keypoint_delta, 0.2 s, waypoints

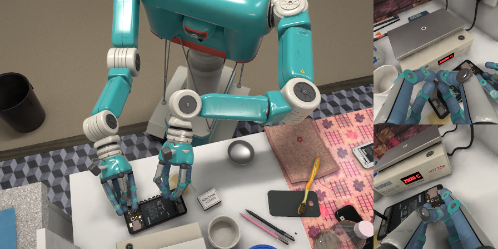R -146 794 219, 33 37 -87, -43 88 21, 0, tips 0 16 112, 18 0 131, 0 18 128, -18 0 131. L -31 724 225, -15 54 -83, -85 -50 -17, 8, tips 0 10 121, 10 0 121, 0 -11 121, -12 0 122. Camera 1579, 1 87 50, 100 -1 0

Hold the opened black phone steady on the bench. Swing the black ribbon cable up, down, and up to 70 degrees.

R499504500501501500501501500t500503498i500500500m500498499r500500500 L499497498483491496516510503t500511502i512500502m500489502r490500501
